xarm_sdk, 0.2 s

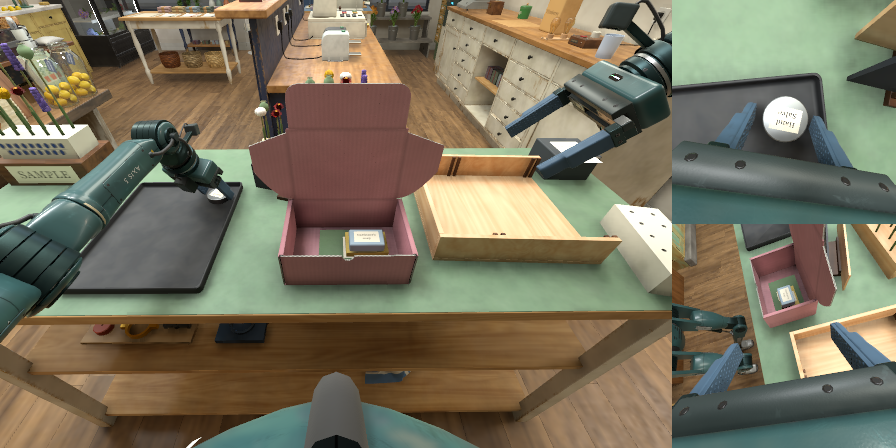R 496 -280 258, 6 71 -71, 100 -9 0, 110. L 704 302 26, 42 -15 -89, -32 -95 1, 67. Base. Head 0 42. Camera 113 0 455, 74 0 -67, 0 -100 0
right.set_servo_cartesian([496.1, -280.5, 258.3, 179.9, -45.1, 85.1])
right.set_gripper_position(850)
left.set_servo_cartesian([703.6, 302.4, 25.9, 179.1, -26.7, -18.0])
left.set_gripper_position(517)
base.move(0.0, 0.0, 0.0)
head.move(0.1, 42.4)

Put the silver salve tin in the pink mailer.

right.set_servo_cartesian([496.2, -280.6, 258.2, 180.0, -45.1, 85.1])
left.set_servo_cartesian([706.0, 301.9, 19.6, 179.3, -26.8, -18.1])
base.move(-0.1, -0.2, 0.0)
head.move(0.2, 42.3)
